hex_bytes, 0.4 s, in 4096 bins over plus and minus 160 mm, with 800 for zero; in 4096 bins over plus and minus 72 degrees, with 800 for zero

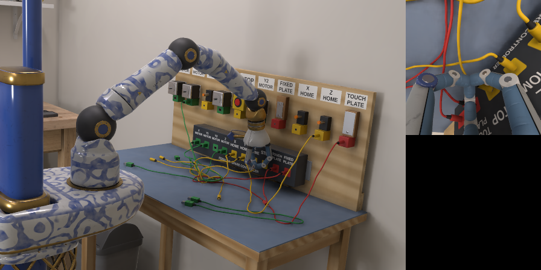R 231 510 1759, 13 98 14, 67 -20 71, 1, tips 0 -12 133, 6 -3 135, -6 -4 134. Base. Camera 582, 2 23 97, 100 -7 0

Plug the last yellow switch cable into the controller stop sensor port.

8078717FA800800800C388008008008008008008008008007FC800800
